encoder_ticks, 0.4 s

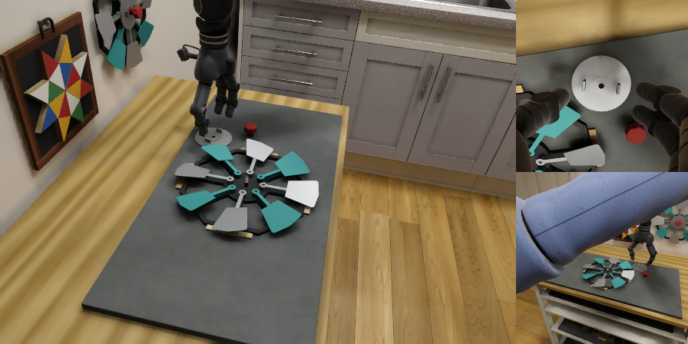R joints -5 112 -16 98 -67 19 -123, 526 -816 75, -1 0 -100, -73 -68 1, 75, tips 0 -49 177, 15 48 178, -15 48 178. Torso joints 577. Base. Camera 804 35 609, -34 -72 -61, -92 38 7
1994,3326,1870,3165,1286,2264,645,75,0,-49,177,15,48,178,-15,48,178,577,0,0,2048

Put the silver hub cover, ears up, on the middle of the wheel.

1993,3325,1870,3166,1288,2260,645,76,0,-50,177,15,49,178,-15,49,178,577,0,0,2048
